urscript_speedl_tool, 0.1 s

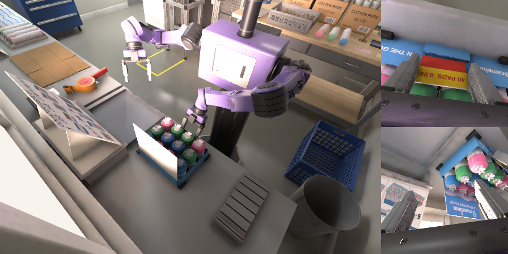R -217 533 722, 8 85 -52, 99 0 15, 94. L 30 743 578, -30 91 -27, 76 6 -64, 79. Base. Camera 808, 4 77 63, 100 -5 0

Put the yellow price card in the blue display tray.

speedl(in_tool([0.000, 0.000, 0.000, 0.00, 0.00, 0.00]), a=5) # right
rq_move(0) # right
speedl(in_tool([0.003, 0.016, 0.010, 0.00, 0.00, 0.00]), a=5) # left
rq_move(63) # left
set_base([0.000, 0.000, 0.00])
